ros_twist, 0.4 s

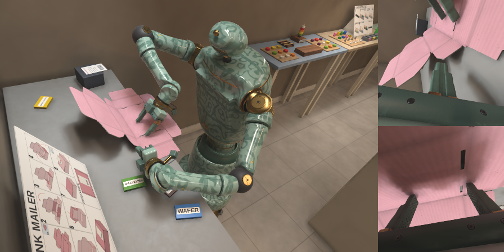R 512 -37 878, 61 0 -79, -1 100 0, 89. L 600 120 922, 2 -96 -29, 0 29 -96, 0. Base. Camera 845 704 1636, -47 -58 -67, -84 53 13

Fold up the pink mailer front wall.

right_twist: {linear: {x: 0.009, y: 0.002, z: -0.001}, angular: {x: -0.01, y: 0.63, z: 0.01}}
right_gripper: {position: 0.089}
left_twist: {linear: {x: -0.235, y: 0.008, z: -0.004}, angular: {x: 0.00, y: 0.00, z: 0.00}}
left_gripper: {position: 0.000}
cmd_vel: {linear: {x: 0.000, y: 0.000}, angular: {z: 0.000}}
